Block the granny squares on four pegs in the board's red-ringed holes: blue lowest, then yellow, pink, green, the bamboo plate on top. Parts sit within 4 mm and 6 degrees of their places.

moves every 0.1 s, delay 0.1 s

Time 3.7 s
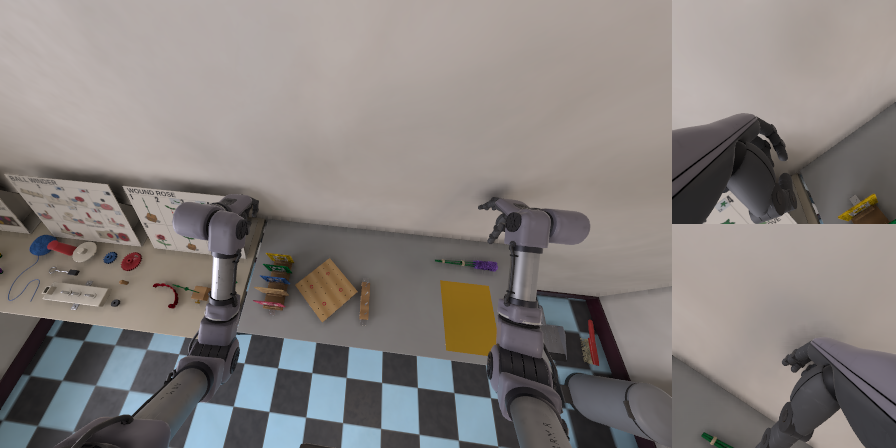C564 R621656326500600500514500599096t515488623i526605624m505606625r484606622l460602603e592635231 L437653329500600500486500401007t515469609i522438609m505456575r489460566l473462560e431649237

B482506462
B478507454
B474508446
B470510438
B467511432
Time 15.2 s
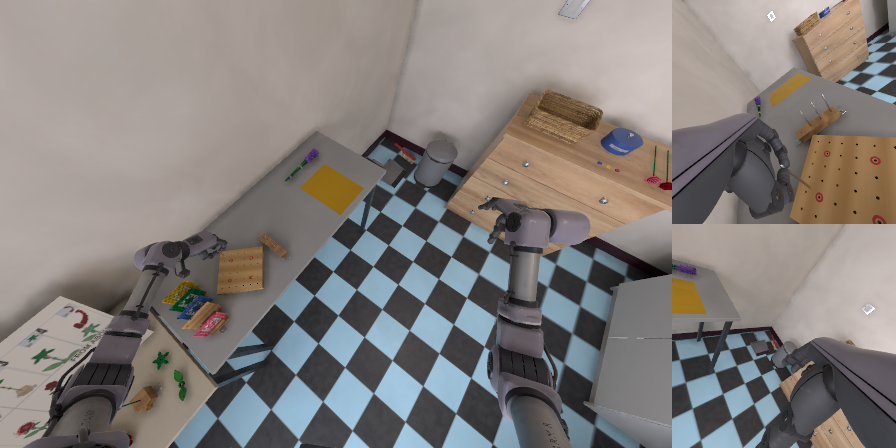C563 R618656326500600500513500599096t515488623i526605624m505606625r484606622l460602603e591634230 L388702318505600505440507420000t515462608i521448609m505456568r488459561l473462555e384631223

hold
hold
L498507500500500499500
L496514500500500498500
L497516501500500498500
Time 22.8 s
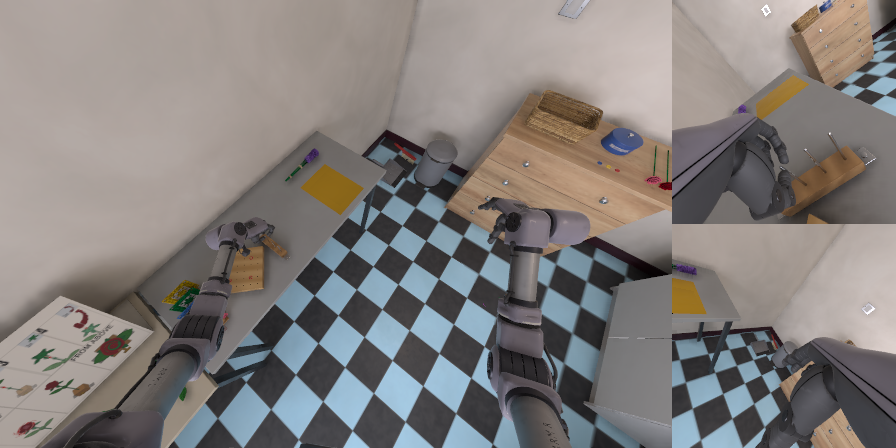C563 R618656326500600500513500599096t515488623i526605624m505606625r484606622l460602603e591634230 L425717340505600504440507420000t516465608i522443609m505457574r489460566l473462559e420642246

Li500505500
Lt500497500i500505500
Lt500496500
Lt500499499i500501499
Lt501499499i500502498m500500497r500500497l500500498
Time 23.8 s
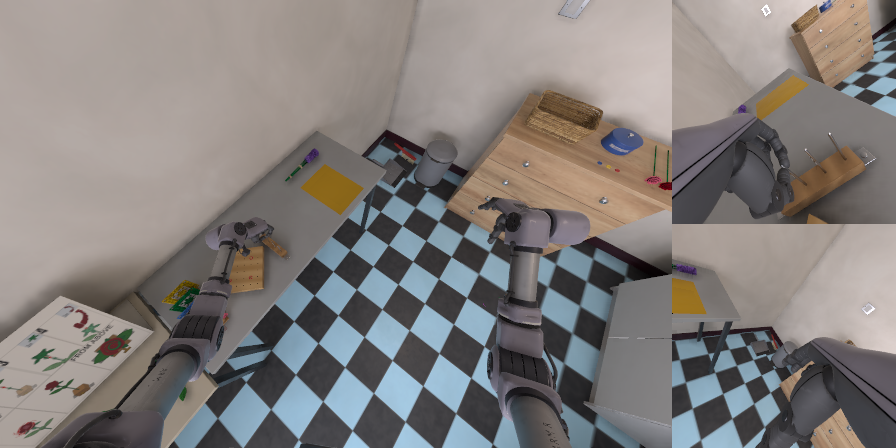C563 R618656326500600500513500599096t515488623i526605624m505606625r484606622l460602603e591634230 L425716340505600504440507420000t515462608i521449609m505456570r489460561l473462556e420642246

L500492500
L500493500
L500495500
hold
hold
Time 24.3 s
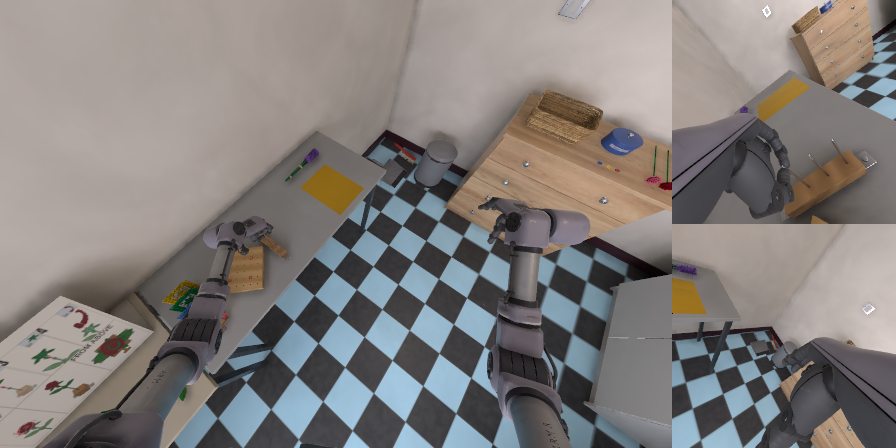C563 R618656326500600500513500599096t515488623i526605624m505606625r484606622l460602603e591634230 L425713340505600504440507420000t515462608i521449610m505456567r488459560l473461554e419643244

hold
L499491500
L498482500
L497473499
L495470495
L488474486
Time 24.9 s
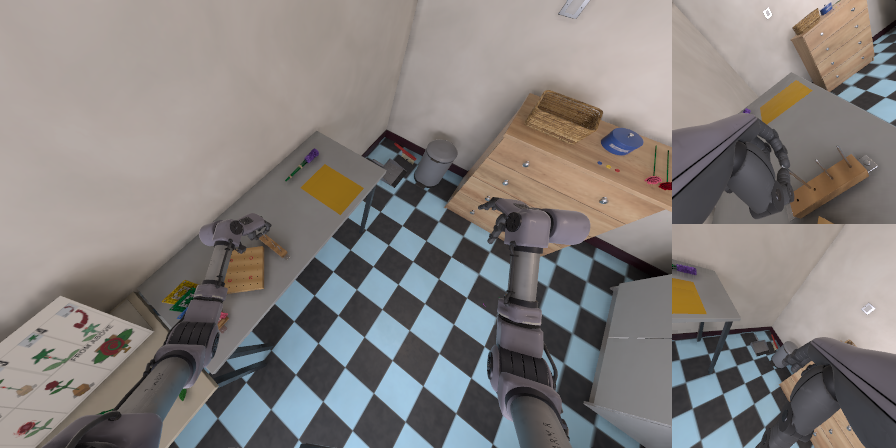C563 R618656326500600500513500599096t515488623i526605624m505606625r484606622l460602603e591634230 L424706340505600504440507420000t515462608i521449610m505456567r488459560l473461554e417643242

L479481476
L473489469
L471494468500501499500
L475500472
L482505480
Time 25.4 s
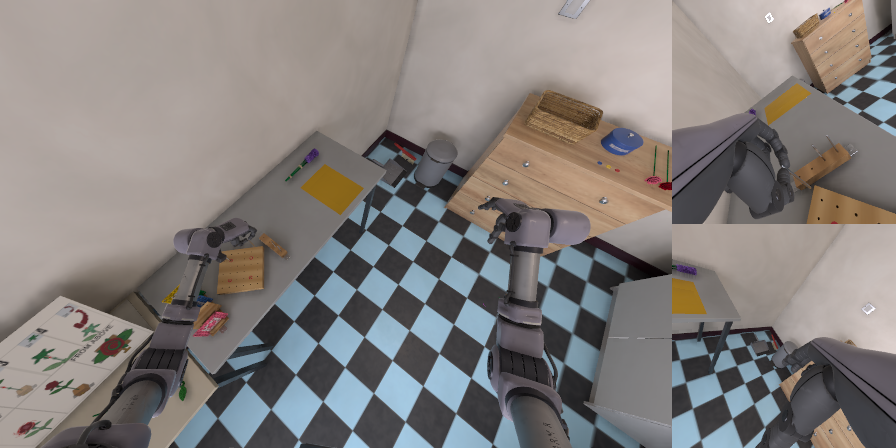C563 R618656326500600500513500599096t515488623i526605624m505606625r484606622l460602603e591634230 L414697327505600505439507421000t515462608i521449610m505456567r488459560l473461554e401642227

L491511490
L496514496
L499509500
L500503500
hold
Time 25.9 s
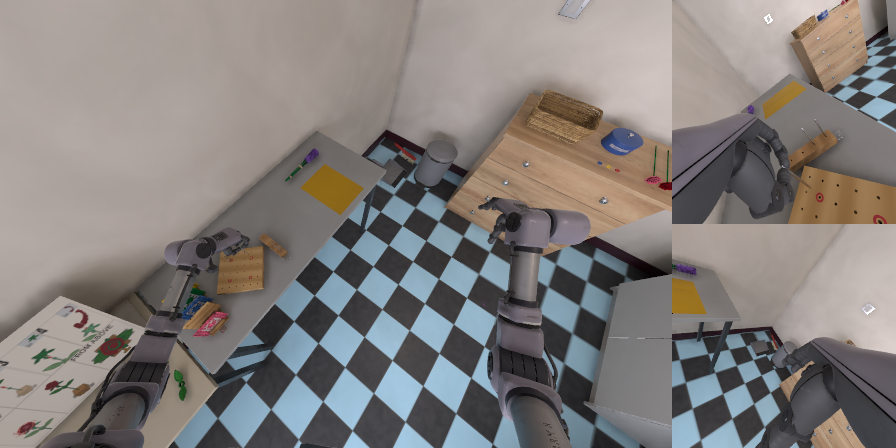C563 R618656326500600500513500599096t515488623i526605624m505606625r484606622l460602603e591634230 L409702322506600505439507421000t515462608i521449610m505456567r488459560l473461554e396640223

hold
hold
L499508500499500500500
L497515500498500499500
L498517500
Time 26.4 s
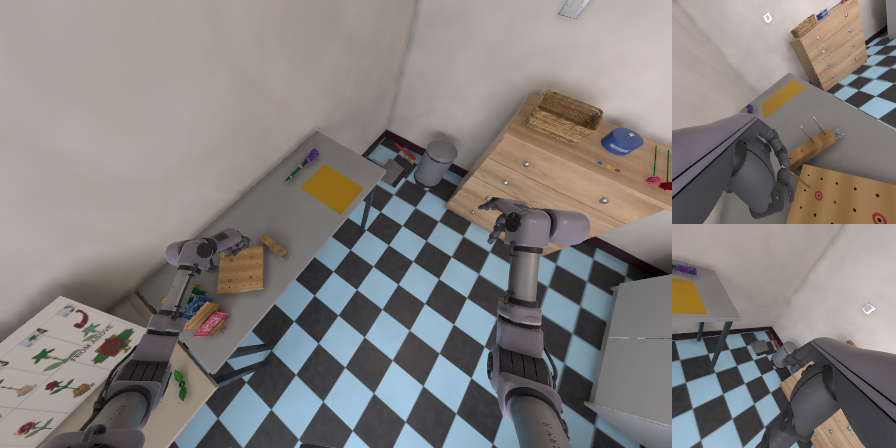C563 R618656326500600500513500599096t515488623i526605624m505606625r484606622l460602603e591634230 L408704322506600503439506421000t515462608i521449610m505456567r488459560l473461554e397640223

L498515500
L499513500
L499510500
L500505500500499500500
L500502500
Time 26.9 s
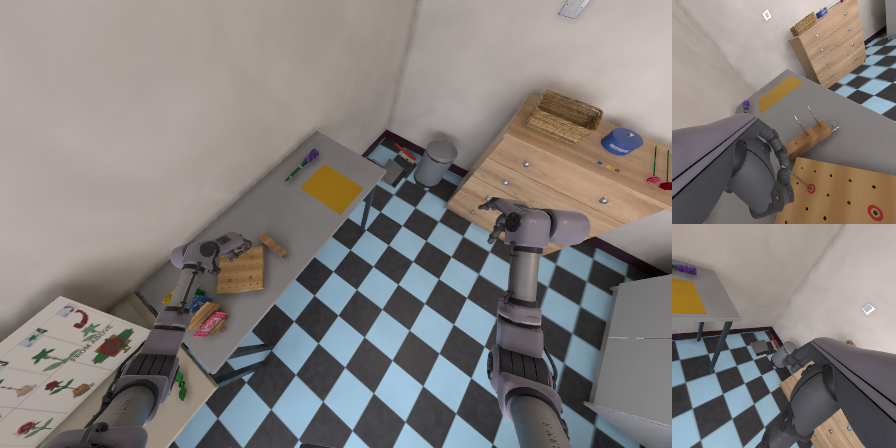C563 R618656326500600500513500599096t515488623i526605624m505606625r484606622l460602603e591634230 L408711322507600503439506421000t515462608i521449610m505456567r488459560l473461554e400641226

hold
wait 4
L500500501
hold
L500501501
L500503500
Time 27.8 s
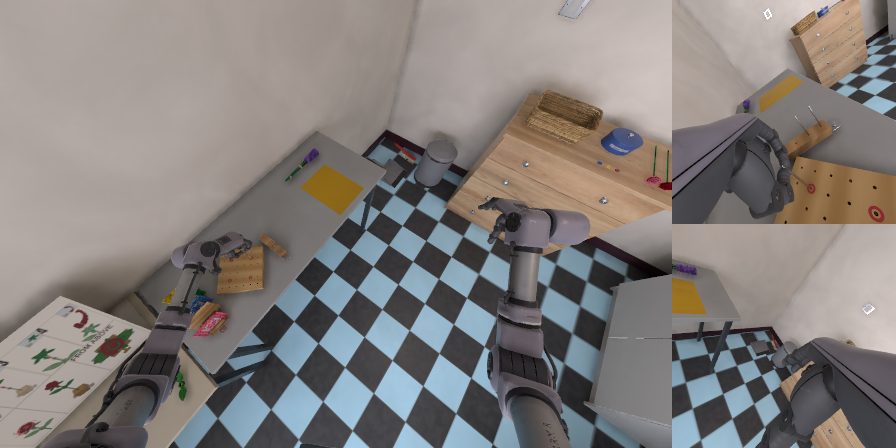C563 R618656326500600500513500599096t515488623i526605624m505606625r484606622l460602603e591634230 L408711322507600503440506420000t515462608i521449610m505456567r488459560l473461554e400641226

L500504500
L500504500
hold
hold
hold
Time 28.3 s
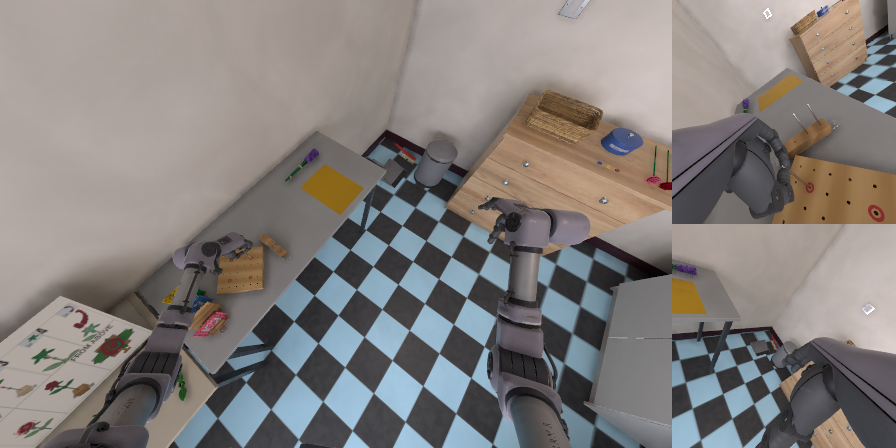C563 R618656326500600500513500599096t515488623i526605624m505606625r484606622l460602603e591634230 L408713322507600503440506420000t515462608i521449610m505456567r488459560l473461554e401642227

L500503500
L500507500
L500509500
L500508500
L500505500
L500503500t501497499
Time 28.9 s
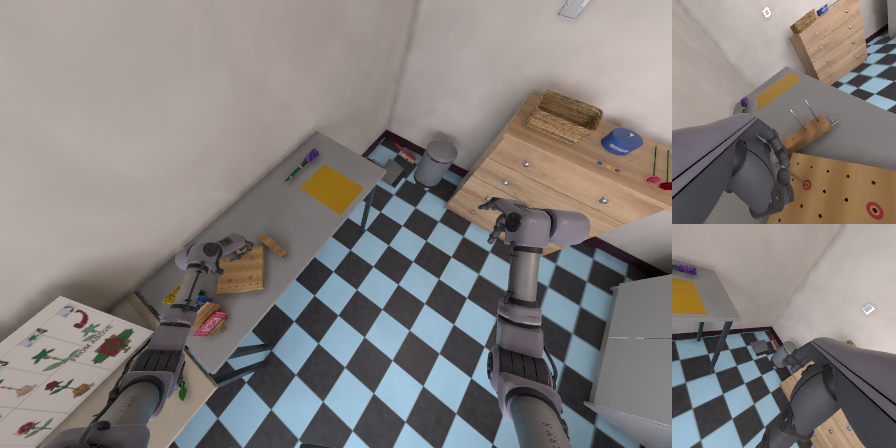C563 R618656326500600500513500599096t515488623i526605624m505606625r484606622l460602603e591634230 L407716322507600503440506420000t515462608i521449610m505456567r488459560l473461554e402642228

Lt500499500i500501500
Lt500501500i500499500
hold
Lt500501500i500499500
Lt500501500i500499500
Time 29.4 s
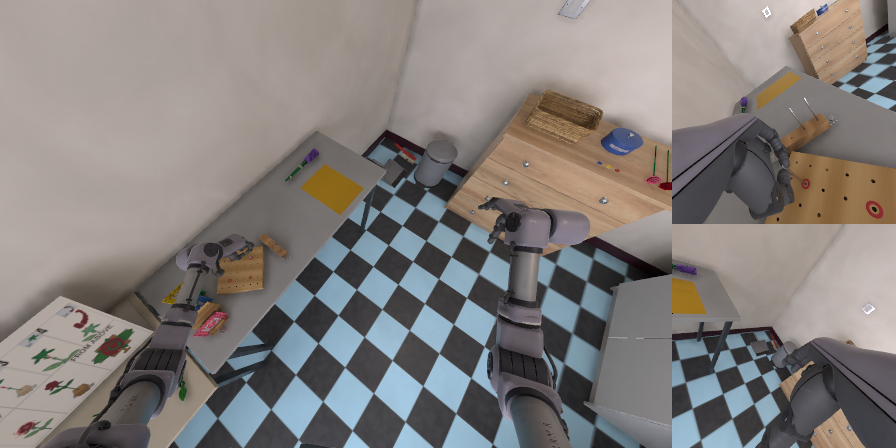C563 R618656326500600500513500599096t515488623i526605624m505606625r484606622l460602603e591634230 L407717322507600503440506420000t515463609i521448610m505456567r488459560l473461554e403642228

Lt500503500i500497500
Lt500507500i501492500m500500502r500500502l500500502
Li501492500m500500504r500501504l500501503
Lt500503500m500500505r500501504l500501504
Lt500499500m500500504r500501504
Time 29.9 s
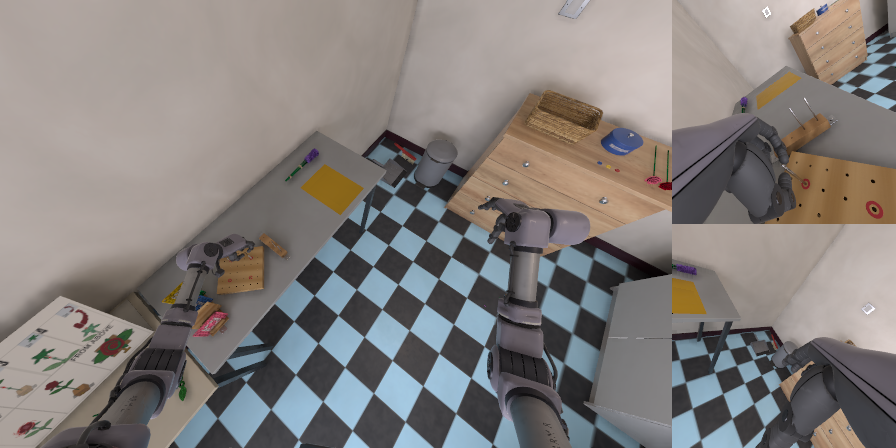C563 R618656326500600500513500599096t515488623i526605624m505606625r484606622l460602603e591634230 L407717322507600503440506420005t515469608i522441610m505457569r489459562l473462556e403642228

Lm500500503l500500502
L500499500
L500491500
L501482501
L509480505
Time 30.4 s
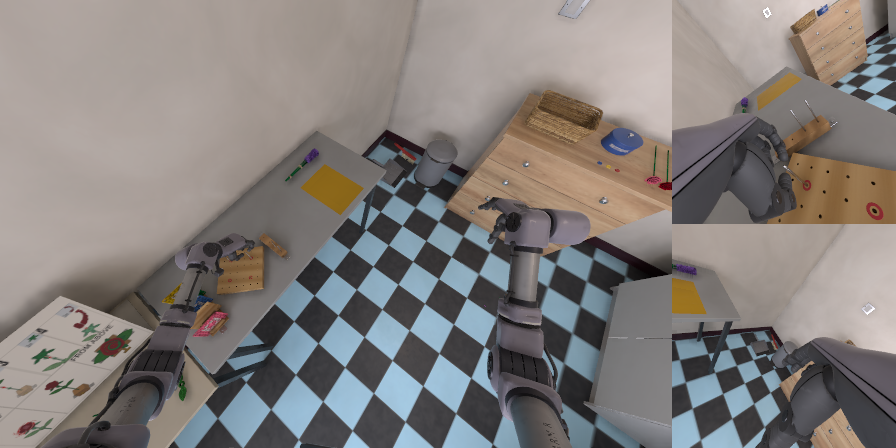C563 R618656326500600500513500599096t515488623i526605624m505606625r484606622l460602603e591634230 L408714322507600503440506420006t515468608i522438610m505457574r489460566l473462559e402642228

L520485510
L532492516501500500500
L540497520501501501500
L540500520
L536501519
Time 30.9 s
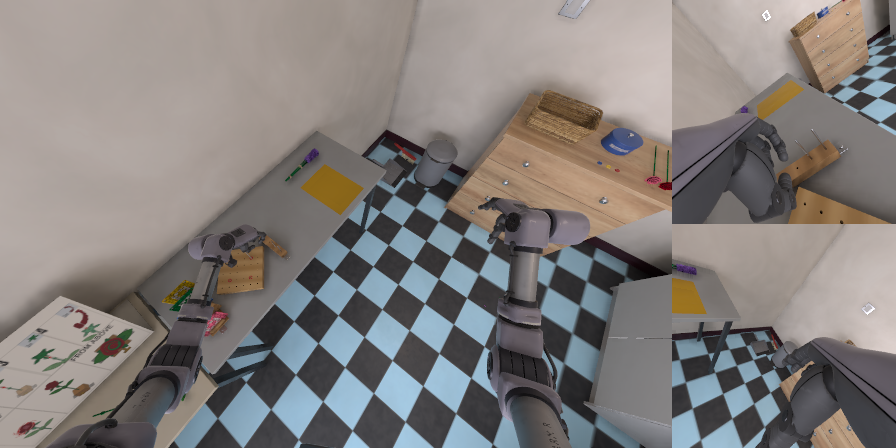C563 R618656326500600500513500599096t515488623i526605624m505606625r484606622l460602603e591634230 L422709329506600503439506421006t515468608i522438610m505457574r489460566l473462559e410645230

L526505513501500500500
L517509508
L507512503
L502512501
L500508500
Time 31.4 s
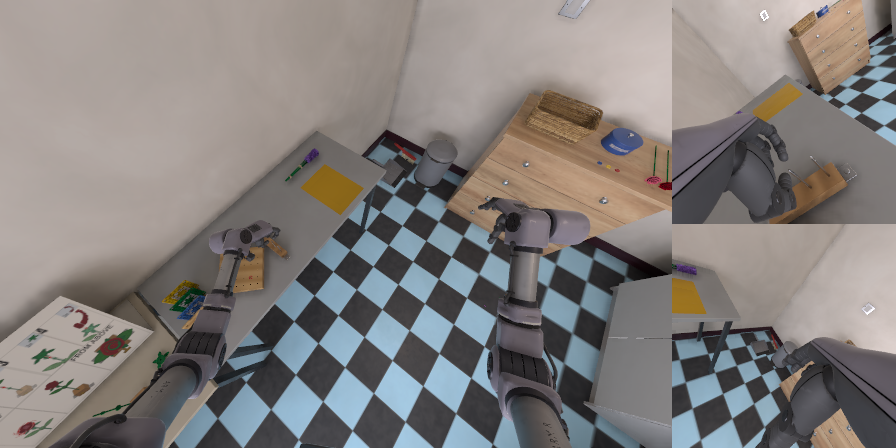C563 R618656326500600500513500599096t515488623i526605624m505606625r484606622l460602603e591634230 L432713334506600504439507421006t515468608i522438610m505457574r489460566l473462559e421646237

hold
hold
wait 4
L501504500
L502507499
L502506499
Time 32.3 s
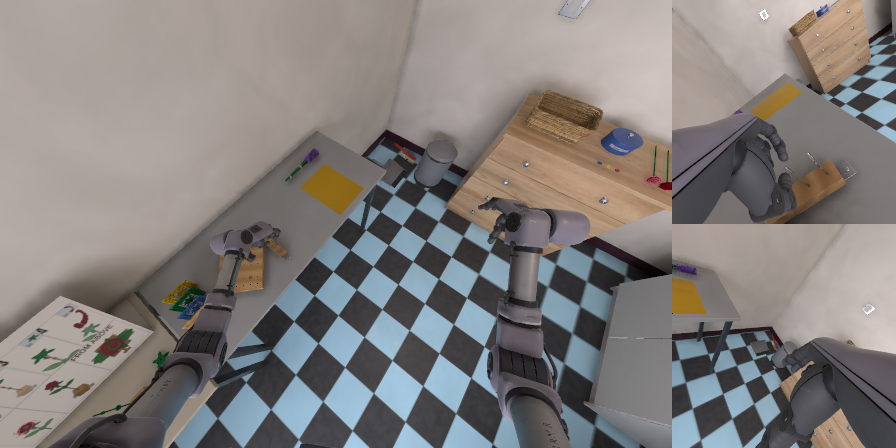C563 R618656326500600500513500599096t515488623i526605624m505606625r484606622l460602603e591634230 L432714334506600504439507421006t515468608i522438610m505457574r489460566l473462559e422646238

L501504500
hold
L500501500
hold
Lt501497500i500504500
Lt500496500i499506500
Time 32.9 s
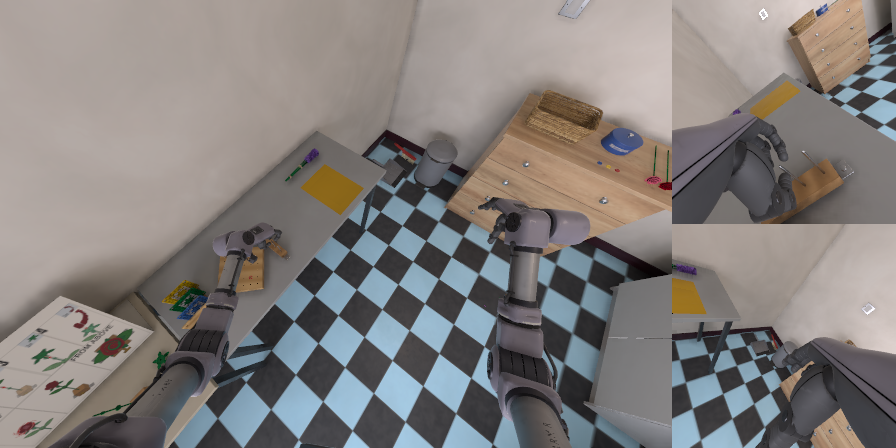C563 R618656326500600500513500599096t515488623i526605624m505606625r484606622l460602603e591634230 L433717334506600504439507421006t515468608i522438610m505457574r489460566l473462559e423646238

Lt500496500
Lt500497500i499506500
Lt500497500i499506500
Lt500497500i499506499
Lt500496500
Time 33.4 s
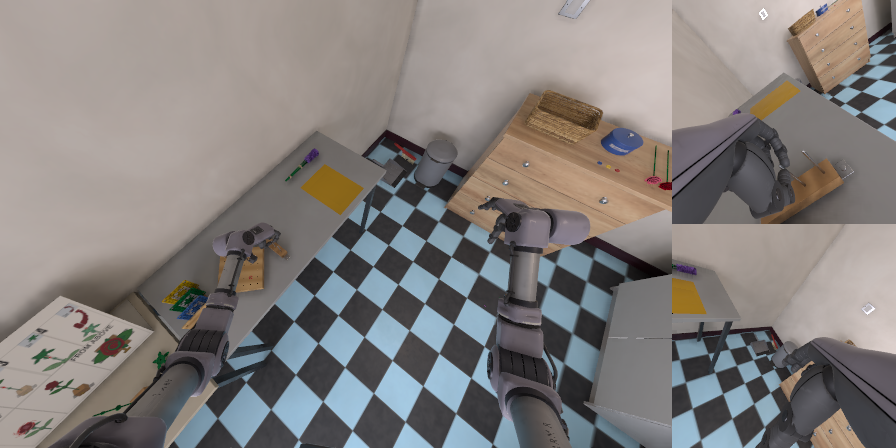C563 R618656326500600500513500599096t515488623i526605624m505606625r484606622l460602603e591634230 L433717334506600504439507421000t515463609i521448610m505457574r489460566l473462559e423646238

Lt501499499i500502498
Lt501498498i500502498m500500497r500499498l500500498
Lt501497498i500504498r500500497
Lm500500497l500500497
L500499500m500500497r500500497
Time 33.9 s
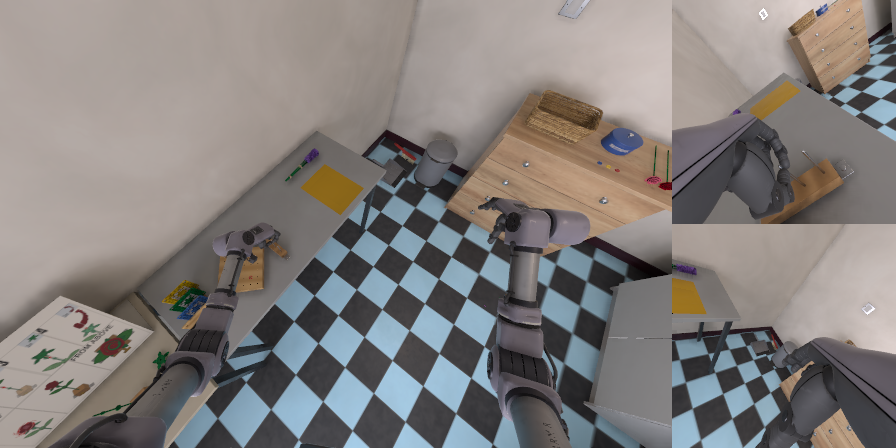C563 R618656326500600500513500599096t515488623i526605624m505606625r484606622l460602603e591634230 L433717334506600504439507421000t515463608i521449610m505457571r489460564l473462557e423646238

L500498500
L500495500m500500497r500499498l500499498
L500493500
L500492500
L500494500
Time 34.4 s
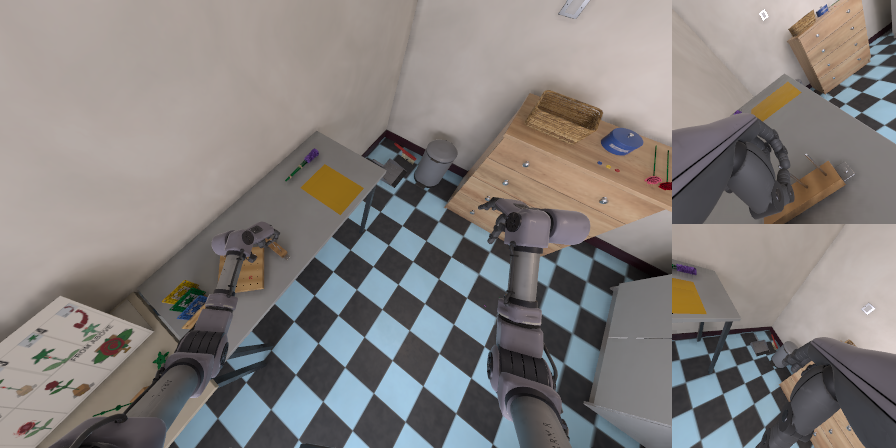C563 R618656326500600500513500599096t515488623i526605624m505606625r484606622l460602603e591634230 L433714334506600504439507421000t515463608i521449610m505457568r489459561l473461554e422646237

hold
hold
hold
L500502500
L500505500
L500506500
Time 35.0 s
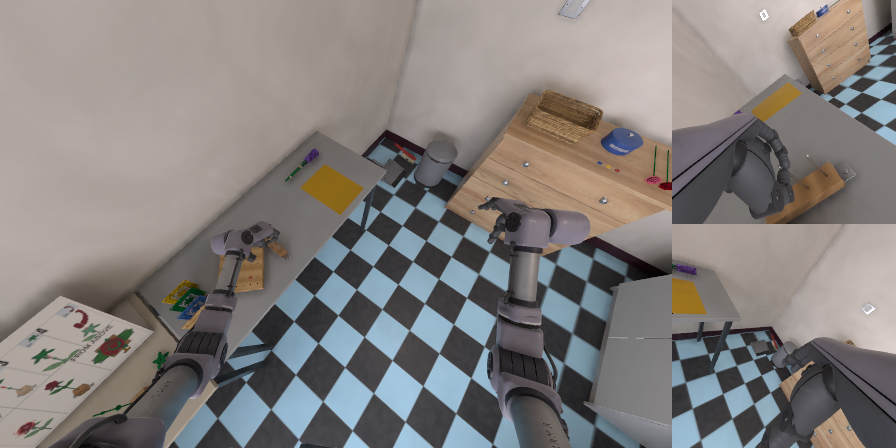C563 R618656326500600500513500599096t515488623i526605624m505606625r484606622l460602603e591634230 L433714334506600504439507421000t515463608i521449610m505457567r488459561l473461554e422646237

L499506500
L499504500
L500503500i500503499r500500499
Lt500499500i500501500
Lt500501500i500499500r500500501
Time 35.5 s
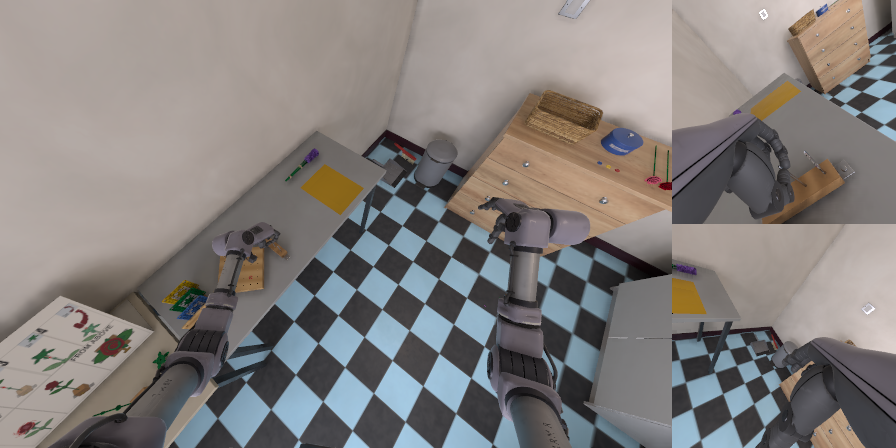C563 R618656326500600500513500599096t515488623i526605624m505606625r484606622l460602603e591634230 L432716334506600504439507421000t515463608i521449610m505457567r488459560l473461554e423646238

Lr500500501
Lt500501500
Lt500501500i500499500
Lt500503500i500497500
Lt501507500i501492500m500500502r500500501l500500502
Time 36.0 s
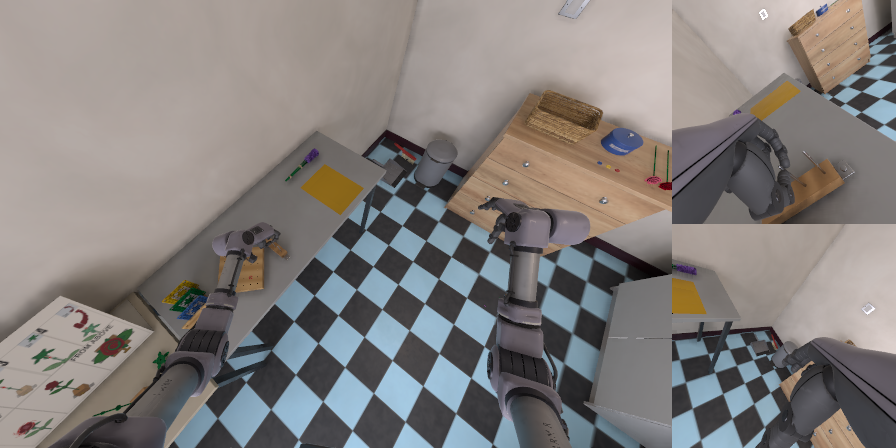C563 R618656326500600500513500599096t515488623i526605624m505606625r484606622l460602603e591634230 L433716334506600504439507421000t515464609i521448610m505457567r489459561l473461554e423646238

Li501491500m500500504r500501503l500501503
Lt500503500m500500505r500501504l500501504
Lm500500504
Lt500498500i500499499m500500503r500500502l500500502
L500499500l500500501
L499495501r500500501
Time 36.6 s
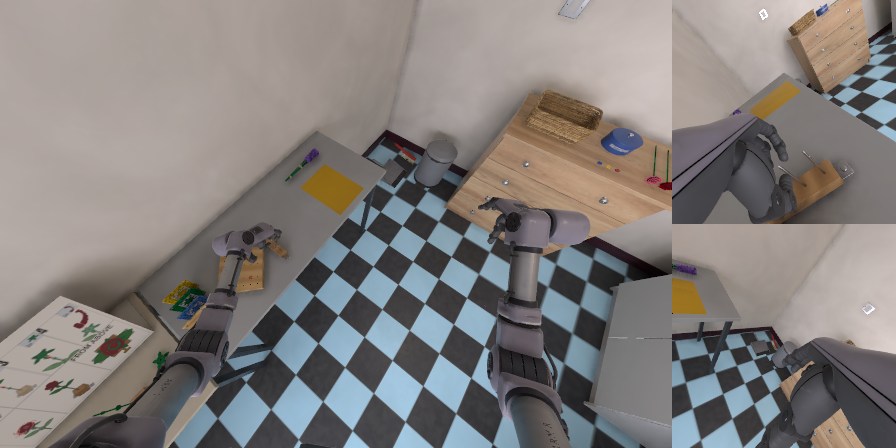C563 R618656326500600500513500599096t515488623i526605624m505606625r484606622l460602603e591634230 L433716334506600504439507421007t515470609i522438610m505457573r489460565l473462559e423646238

L499492501500499501500
L499494500
hold
hold
hold
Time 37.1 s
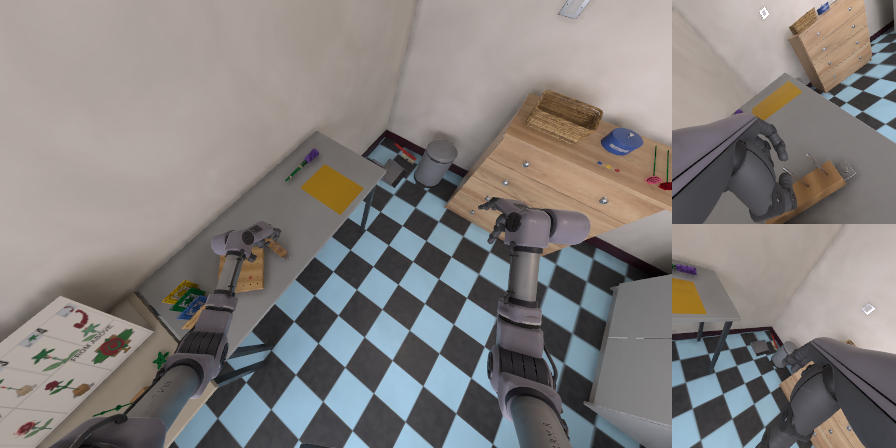C563 R618656326500600500513500599096t515488623i526605624m505606625r484606622l460602603e591634230 L432714334505600504440507420006t516468609i522438609m505457574r489460566l473462559e422646237

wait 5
L500503502
L500506503
L501507502
L501505500
L500503500
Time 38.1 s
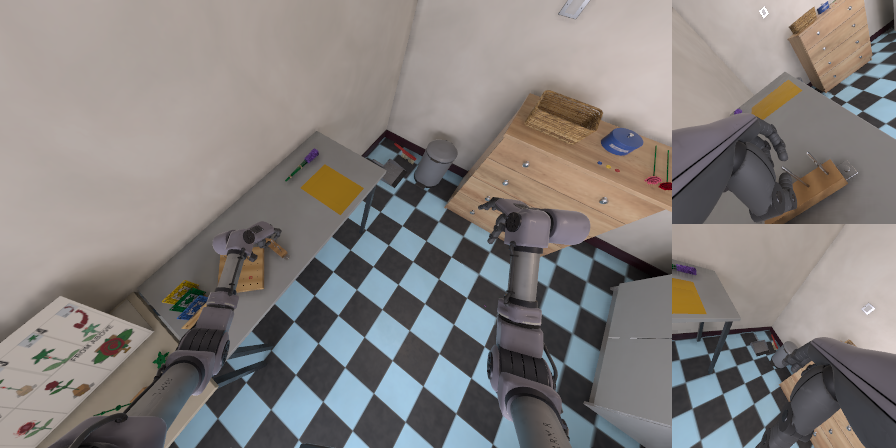C563 R618656326500600500513500599096t515488623i526605624m505606625r484606622l460602603e591634230 L432716335505600504440507420006t516468609i522438609m505457574r489460566l473462559e423646239

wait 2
Lt500499500i500501500
Lt500496500i500505500
hold
Lt500496500i500505500
Lt500497500i500505500
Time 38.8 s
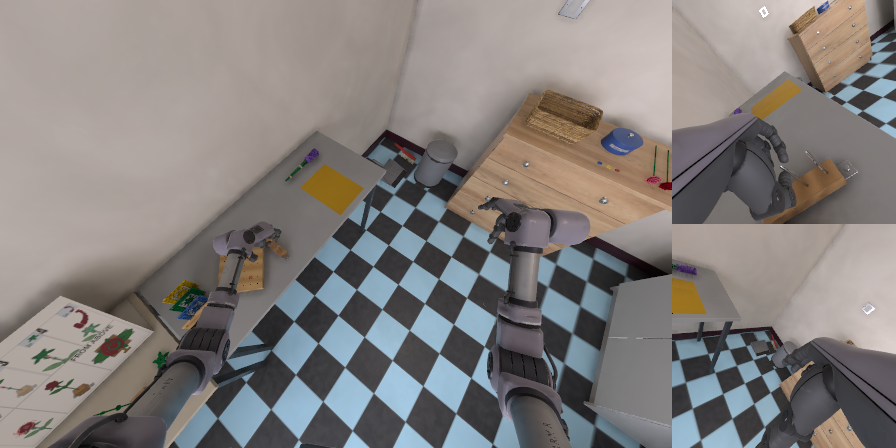C563 R618656326500600500513500599096t515488623i526605624m505606625r484606622l460602603e591634230 L432717335505600504440507420001t516466609i522442609m505457574r489460566l473462559e423646239

Lt500497500i500505500
Lt500497500i500505500
Lt500500499i500500499
Lt500499498i500501498m500500498r500500498l500500499
Lm500500497r500500497l500500498
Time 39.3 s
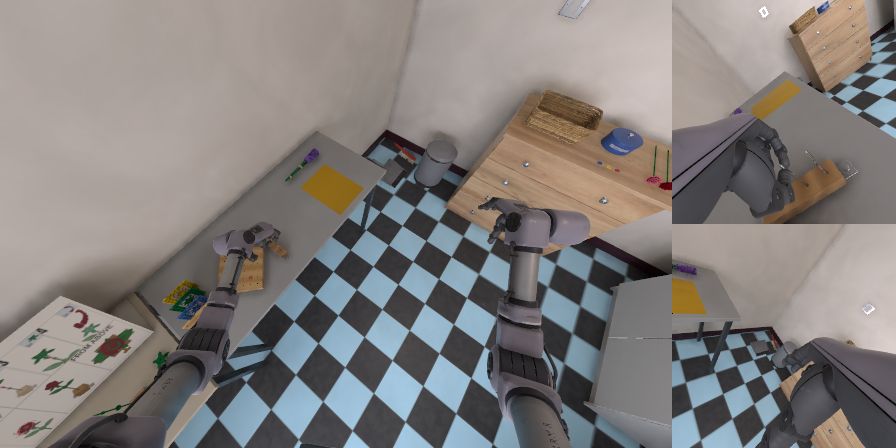C563 R618656326500600500513500599096t515488623i526605624m505606625r484606622l460602603e591634230 L432717335505600504440507420000t515463609i521447609m505457574r489460566l473462559e423646239

L500499500t501497499i500503500m500500497
L500496500m500500497r500500497l500500498
L500493500i500502500m500500497r500499498l500500498
L500492500t500497499i500502499r500499498
L500493500l500499498
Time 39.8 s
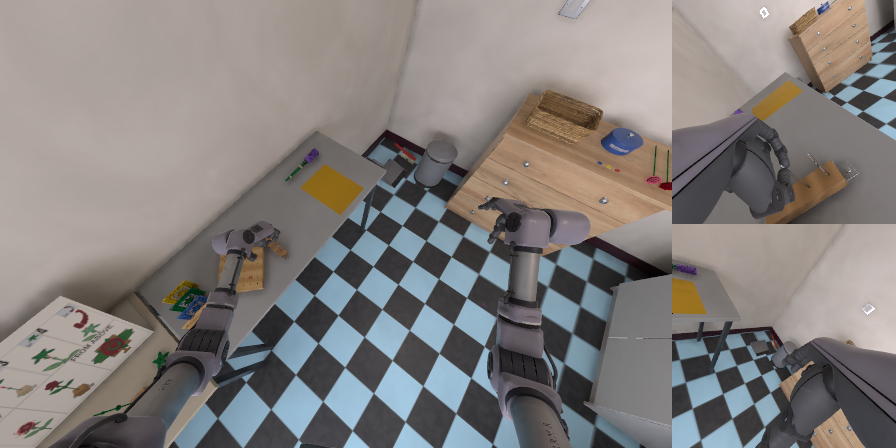C563 R618656326500600500513500599096t515488623i526605624m505606625r484606622l460602603e591634230 L432715335505600505440507420000t516463608i521448610m505457570r489460562l473462556e423646238

L500496500i500503499m500500499r500500499
hold
hold
hold
L500490499
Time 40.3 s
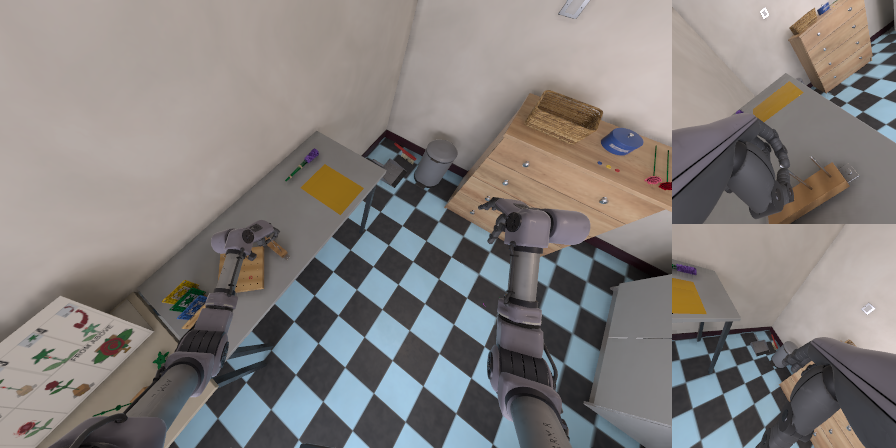C563 R618656326500600500513500599096t515488623i526605624m505606625r484606622l460602603e591634230 L432713335505600504440507420000t515462608i521448610m505457568r489459560l473461554e423646238

L499480498
L497472496
L495468493
L488474480
L480484467
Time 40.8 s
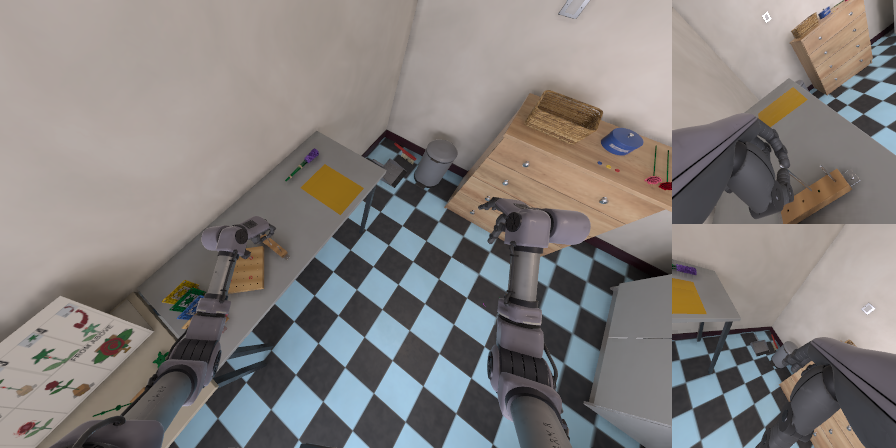C563 R618656326500600500513500599096t515488623i526605624m505606625r484606622l460602603e591634230 L431702333505600505440507420000t515462608i521448610m505457568r489459560l473461554e419647233

L475493458499501499500
L474496457
L473497457
L474498458
L479501465
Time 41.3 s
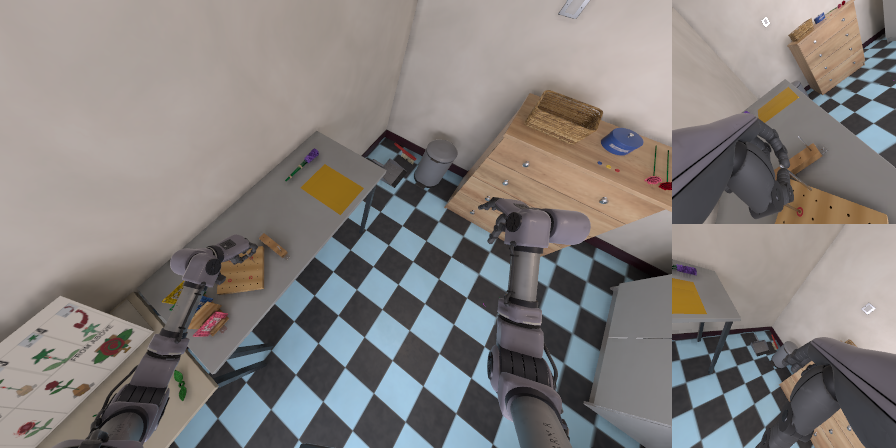C563 R618656326500600500513500599096t515488623i526605624m505606625r484606622l460602603e591634230 L417697310505600504439507421000t515462608i521448610m505457568r489459560l473461554e398642212

L484506473
L492511486
L497514495
L500510499
hold
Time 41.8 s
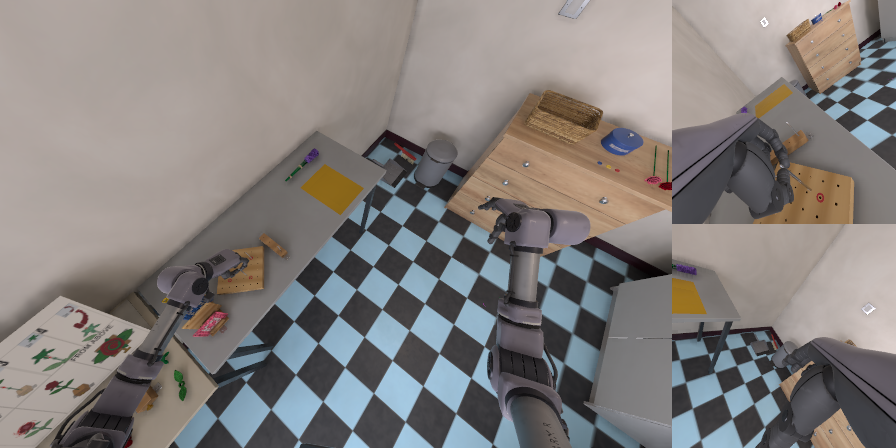C563 R618656326500600500513500599096t515488623i526605624m505606625r484606622l460602603e591634230 L412701301506600504439507421000t515462608i521448610m505457568r489459560l473461554e388635202

hold
Lt502497499i500503497r500499499
hold
hold
L498508500502500499500
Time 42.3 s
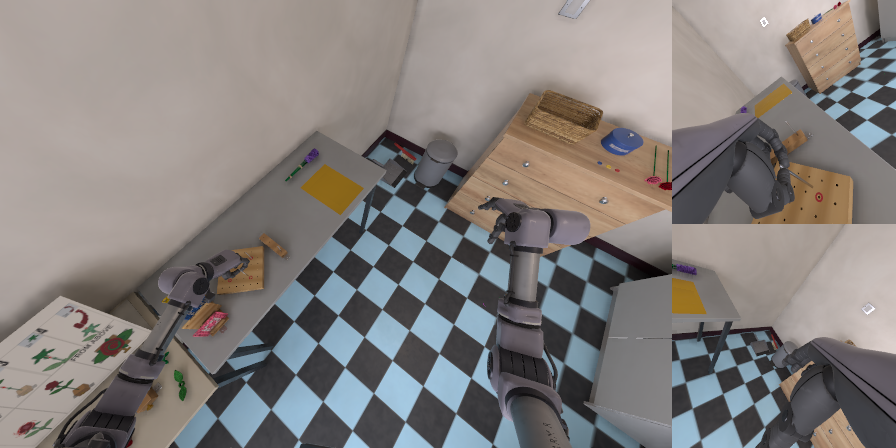C563 R618656326500600500513500599096t515488623i526605624m505606625r484606622l460602603e591634230 L412702301506600504439507421000t516462608i521449609m505457568r488458560l473461554e388635202

L497515500503500498500
L497517499502500497500
L498514500502500498500
L499512500
L500511500
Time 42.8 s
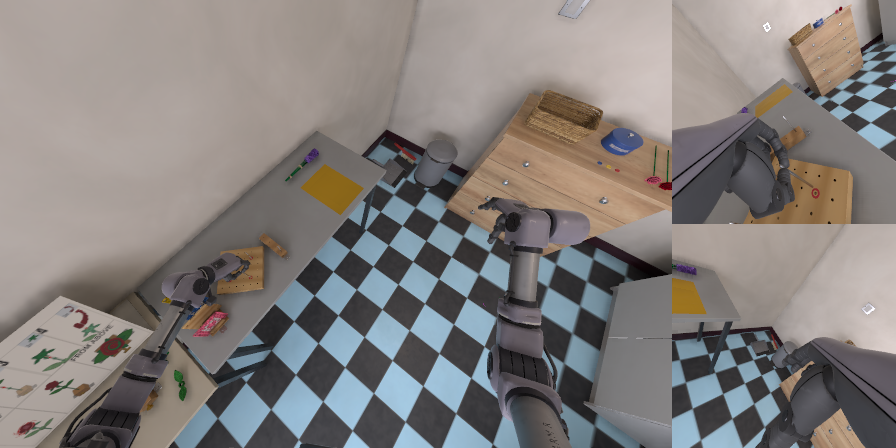C563 R618656326500600500513500599096t515488623i526605624m505606625r484606622l460602603e591634230 L411709301509599508440512421000t516462608i521449609m505457568r488458559l473461554e390637203

L500506500
L500502500
hold
hold
hold
hold
